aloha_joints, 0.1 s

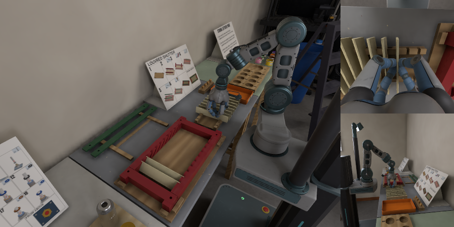R joints 76 -87 -1 138 0 43 -34, 349 -112 51, 0 0 -100, 70 71 0, 7, tips 0 -12 156, 14 0 156, 0 14 156, -12 0 156. Torso joints 582. Base. Camera 84 774 696, 43 -68 -59, -84 -54 1
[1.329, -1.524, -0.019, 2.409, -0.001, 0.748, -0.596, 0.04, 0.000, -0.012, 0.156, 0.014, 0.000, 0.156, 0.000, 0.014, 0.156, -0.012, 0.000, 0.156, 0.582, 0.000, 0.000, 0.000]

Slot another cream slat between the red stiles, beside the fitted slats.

[1.326, -1.527, -0.083, 2.381, -0.001, 0.839, -0.589, 0.00, 0.000, 0.009, 0.142, -0.020, 0.000, 0.131, 0.000, -0.019, 0.132, 0.020, 0.000, 0.132, 0.582, 0.000, 0.000, 0.000]
